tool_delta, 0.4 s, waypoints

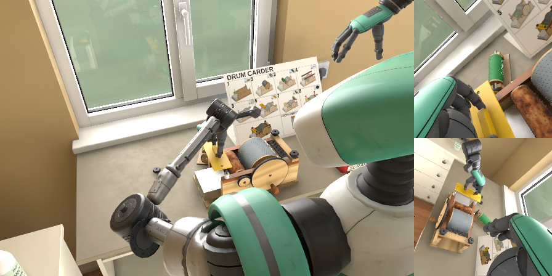R 413 374 867, -1 100 -1, -100 -1 -4, 96, tips 15 -12 123, 21 106 124, 4 106 125, -13 107 122, -28 104 102. L -1 628 794, -2 100 0, 27 0 -96, 24, tips 15 -20 124, 15 -74 125, 6 -45 62, -10 -42 56, -22 -42 51. Base. Camera 1655, -3 59 80, 100 5 0

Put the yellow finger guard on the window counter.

R500501500t500500500 L379501498500500553485t501483496i502518496m500500500r500500500l500500500 B500500500
